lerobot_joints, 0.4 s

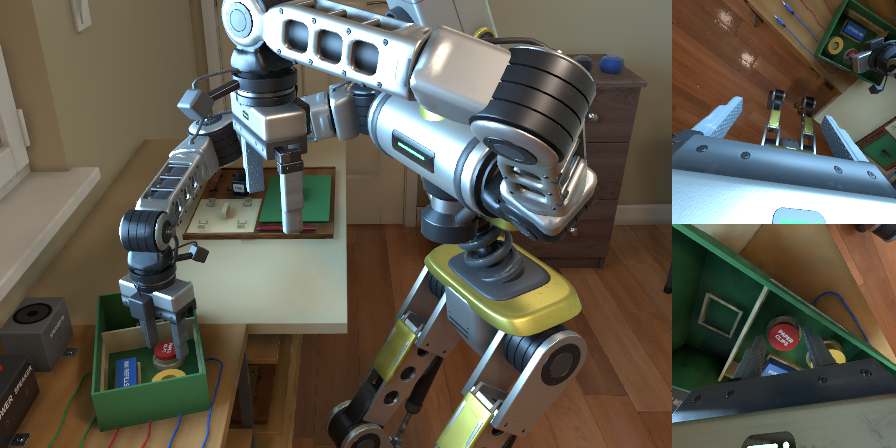R joints 78 25 -89 81 -99 84 21, 495 -105 36, -1 0 -100, -58 82 1, 52. L joints 138 33 -106 97 -50 98 -120, 382 132 368, 0 0 -100, 0 -100 0, 110. Torso joints 342. Base. Camera 612 793 698, -38 -80 -46, -90 43 -2
{"right_j1.pos": 78.1, "right_j2.pos": 25.2, "right_j3.pos": -89.4, "right_j4.pos": 80.8, "right_j5.pos": -99.3, "right_j6.pos": 84.2, "right_j7.pos": 20.7, "right_grip.pos": 47, "left_j1.pos": 137.6, "left_j2.pos": 33.5, "left_j3.pos": -105.6, "left_j4.pos": 96.5, "left_j5.pos": -50.0, "left_j6.pos": 98.1, "left_j7.pos": -119.5, "left_grip.pos": 100, "t1.pos": 342.1, "forward.pos": 0.0, "left.pos": 0.0, "turn_left.pos": 0.0}

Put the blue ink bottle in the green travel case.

{"right_j1.pos": 84.2, "right_j2.pos": 34.2, "right_j3.pos": -85.7, "right_j4.pos": 92.0, "right_j5.pos": -94.2, "right_j6.pos": 91.5, "right_j7.pos": 21.3, "right_grip.pos": 47, "left_j1.pos": 137.6, "left_j2.pos": 33.4, "left_j3.pos": -105.5, "left_j4.pos": 96.5, "left_j5.pos": -50.0, "left_j6.pos": 98.1, "left_j7.pos": -119.5, "left_grip.pos": 100, "t1.pos": 342.1, "forward.pos": -0.2, "left.pos": 0.0, "turn_left.pos": 0.0}
